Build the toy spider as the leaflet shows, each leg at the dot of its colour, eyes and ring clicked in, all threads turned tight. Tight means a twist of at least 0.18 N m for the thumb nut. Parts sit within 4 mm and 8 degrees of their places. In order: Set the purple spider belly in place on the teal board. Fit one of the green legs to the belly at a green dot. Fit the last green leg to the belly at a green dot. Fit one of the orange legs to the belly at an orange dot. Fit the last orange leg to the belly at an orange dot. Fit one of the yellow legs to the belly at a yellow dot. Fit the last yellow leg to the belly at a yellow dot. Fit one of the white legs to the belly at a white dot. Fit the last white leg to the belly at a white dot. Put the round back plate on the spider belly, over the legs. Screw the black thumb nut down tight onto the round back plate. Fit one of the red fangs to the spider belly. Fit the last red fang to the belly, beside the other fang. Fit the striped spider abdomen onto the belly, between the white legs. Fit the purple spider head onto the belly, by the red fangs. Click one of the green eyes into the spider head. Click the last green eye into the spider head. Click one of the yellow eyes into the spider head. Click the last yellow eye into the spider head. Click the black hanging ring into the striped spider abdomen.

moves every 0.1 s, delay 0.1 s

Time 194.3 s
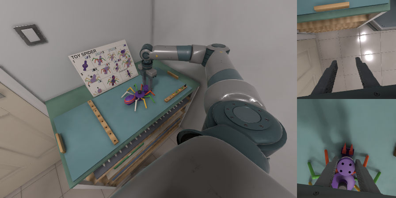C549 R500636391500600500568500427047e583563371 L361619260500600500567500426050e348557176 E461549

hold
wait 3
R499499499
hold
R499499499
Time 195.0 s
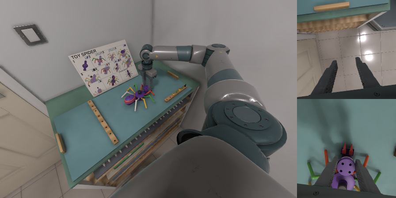C549 R500636391500600500568500427047e583563371 L361619260500600500567500426050e348557176 E461549

hold
hold
R500500499
R500502500500501500500
R500504500
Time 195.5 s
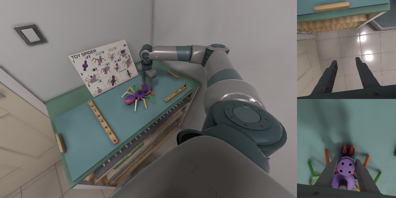C549 R500636391500600500568500427047e583563371 L361619260500600500567500426050e348557176 E461549

R500506500
R501506499
R501507499
R501499499
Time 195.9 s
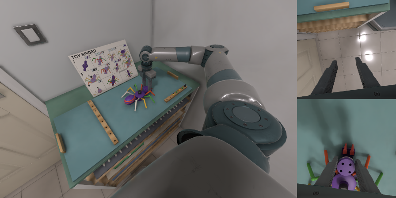C549 R499638391500600500567500426047e582564371 L361619260500600500567500426050e348557176 E461549

hold
hold
hold
hold
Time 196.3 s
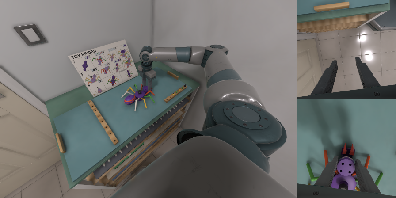C549 R499638391500600500567500426047e582564371 L361619260500600500567500426050e348557176 E461549

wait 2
R501498499
R501497499
R501496499
hold
R500500499
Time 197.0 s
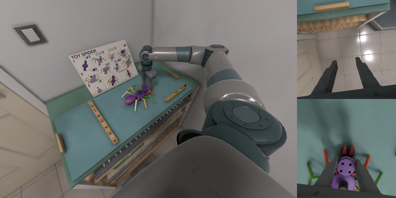C549 R500637391500600500567500426047e582564371 L361619260500600500567500426050e348557176 E461549

R500503499
R500505499
R500506500
R501506500
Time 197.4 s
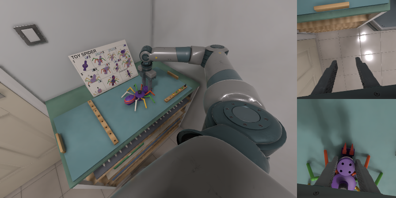C549 R500638391500600500567500426047e582564371 L361619260500600500567500426050e348557176 E461549

R501505500
hold
hold
hold
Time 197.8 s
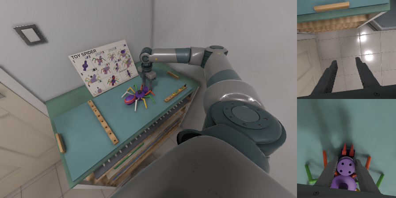C549 R500640391500600500567500426047e582565371 L361619260500600500567500426050e348557176 E461549

R501499499500500500510
R500499499500500500504
hold
R500499499
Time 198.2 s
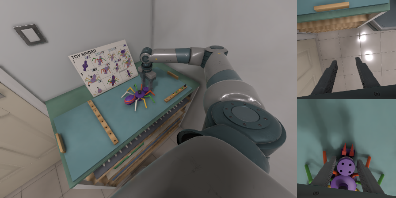C549 R500640391500600500567500426055e582565371 L361619260500600500567500426050e348557176 E461549

hold
hold
R501488499
R501477499
R502465499
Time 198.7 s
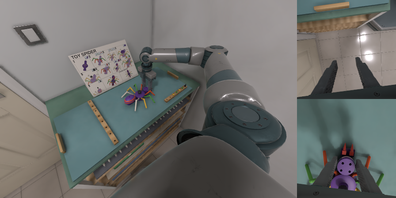C549 R500638391500600500567500426051e582565371 L361619260500600500567500426050e348557176 E461549

R506461498500499500500
R517468497500496499500
R530479496500492499479
R548491494500488499500
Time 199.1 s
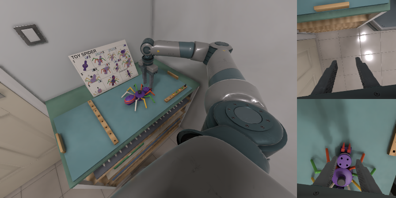C549 R503627391500600500569500428048e585561370 L361619260500600500567500426050e348557176 E461549

R562496493500484500500
R571498492500482500500
R574499491500481500500
R574499491500481500500
